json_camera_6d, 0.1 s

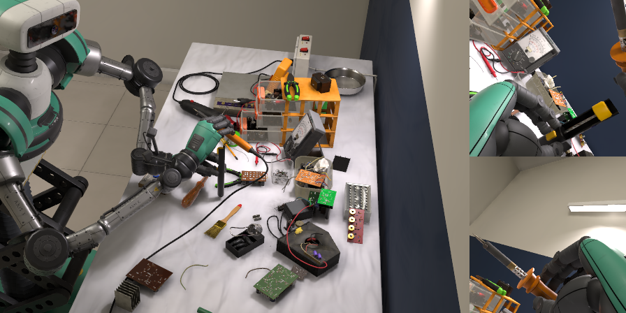R -35 -70 1703, 58 -15 80, 25 -91 -34, 14, tips 15 32 124, 21 62 126, 4 60 126, -12 57 121, -27 57 109. L -44 35 1771, 79 40 -46, -60 43 -67, 14, tips 15 -30 125, 24 -58 126, 7 -59 126, -10 -41 63, -22 -40 57. Base. Camera 1181, 4 -80 -59
{"right": {"position": [-0.035, -0.070, 1.703], "rotation": [-0.779, -0.396, 0.487, 0.247, -0.907, -0.342], "gripper": 0.014, "thumb": [0.015, 0.032, 0.124], "index": [0.021, 0.062, 0.126], "middle": [0.004, 0.060, 0.126], "ring": [-0.012, 0.057, 0.121], "little": [-0.027, 0.057, 0.109]}, "left": {"position": [-0.044, 0.035, 1.771], "rotation": [0.069, -0.807, -0.587, -0.604, 0.434, -0.668], "gripper": 0.014, "thumb": [0.015, -0.030, 0.125], "index": [0.024, -0.058, 0.126], "middle": [0.007, -0.059, 0.126], "ring": [-0.010, -0.041, 0.063], "little": [-0.022, -0.040, 0.057]}, "base": [0.000, 0.000, 0.000]}

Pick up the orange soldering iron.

{"right": {"position": [-0.032, -0.063, 1.708], "rotation": [-0.779, -0.394, 0.487, 0.246, -0.907, -0.341], "gripper": 0.000, "thumb": [0.012, 0.054, 0.116], "index": [0.020, 0.048, 0.121], "middle": [0.004, 0.054, 0.123], "ring": [-0.012, 0.054, 0.121], "little": [-0.027, 0.057, 0.109]}, "left": {"position": [-0.044, 0.035, 1.771], "rotation": [0.069, -0.807, -0.587, -0.604, 0.434, -0.668], "gripper": 0.000, "thumb": [0.015, -0.034, 0.124], "index": [0.023, -0.055, 0.125], "middle": [0.006, -0.057, 0.124], "ring": [-0.010, -0.041, 0.062], "little": [-0.021, -0.039, 0.056]}, "base": [0.000, 0.000, 0.000]}
